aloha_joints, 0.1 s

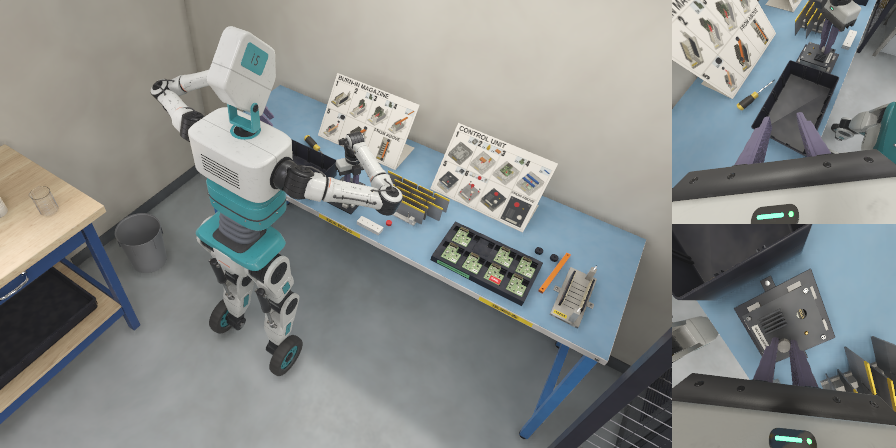R joints 64 54 -68 118 -103 97 2, 397 -234 61, 0 0 -100, 85 -53 0, 22. L joints 67 70 -41 139 -82 79 13, 366 159 251, 33 -47 -82, -82 -57 0, 48. Torso joints 404. Base. Camera -896 -994 1505, 57 36 -74, 57 -82 4
[1.176, 1.224, -0.718, 2.422, -1.425, 1.384, 0.227, 0.37, 1.112, 0.945, -1.191, 2.051, -1.804, 1.690, 0.035, 0.17, 0.404, 0.000, 0.000, 0.000]

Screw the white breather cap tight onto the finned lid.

[1.176, 1.224, -0.718, 2.423, -1.425, 1.383, 0.227, 0.37, 1.082, 0.939, -1.155, 2.052, -1.816, 1.707, 0.510, 0.13, 0.404, 0.000, 0.000, 0.000]
